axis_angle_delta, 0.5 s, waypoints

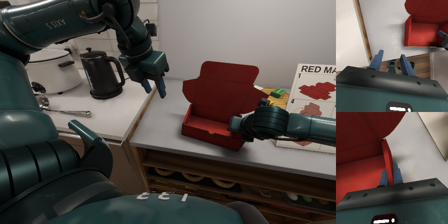R 512 -37 905, 58 10 -81, 18 -98 0, 9. L 342 243 1088, 35 -1 -94, 0 -100 1, 46. Base. Head 32 40. Camera 101 45 1263, 65 41 -64, 53 -85 0

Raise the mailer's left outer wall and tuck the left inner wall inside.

right position: -0.1 11.3 -0.2; rotation: 0.01 -0.03 1.00 18.8; gripper: 0.4
left position: 0.1 0.0 -0.1
base: 0.0 0.0 0.0
